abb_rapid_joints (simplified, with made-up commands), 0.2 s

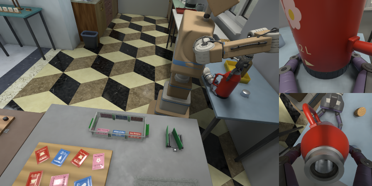R joints 115 4 -104 105 -71 20 146, 329 -74 955, -2 0 -100, 70 71 -1, 99, tips 0 -59 146, 0 56 147. L joints 4 17 -61 93 5 -1 101, 325 -68 791, 57 -80 -18, -82 -58 0, 100, tips 0 60 146, 0 -57 147. Torso joints 482. Base. Camera -163 -1023 1552, -13 70 -71, 97 25 6
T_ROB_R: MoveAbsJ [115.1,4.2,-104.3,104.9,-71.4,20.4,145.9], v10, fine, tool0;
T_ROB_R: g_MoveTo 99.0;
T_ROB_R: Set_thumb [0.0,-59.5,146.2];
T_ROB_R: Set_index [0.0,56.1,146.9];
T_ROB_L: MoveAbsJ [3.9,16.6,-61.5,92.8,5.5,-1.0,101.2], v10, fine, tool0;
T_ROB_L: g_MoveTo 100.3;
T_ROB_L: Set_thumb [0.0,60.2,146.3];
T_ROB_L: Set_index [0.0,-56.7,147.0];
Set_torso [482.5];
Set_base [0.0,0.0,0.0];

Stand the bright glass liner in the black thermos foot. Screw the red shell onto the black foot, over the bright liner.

T_ROB_R: MoveAbsJ [115.8,4.1,-105.2,105.0,-70.3,20.8,158.3], v20, fine, tool0;
T_ROB_R: g_MoveTo 84.0;
T_ROB_R: Set_thumb [0.0,-17.4,142.3];
T_ROB_R: Set_index [0.0,-3.9,132.2];
T_ROB_L: MoveAbsJ [3.9,16.6,-61.5,93.0,5.5,-1.1,101.1], v10, fine, tool0;
T_ROB_L: g_MoveTo 85.8;
T_ROB_L: Set_thumb [0.0,18.3,142.4];
T_ROB_L: Set_index [0.0,4.6,132.2];
Set_base [0.2,0.0,0.0];
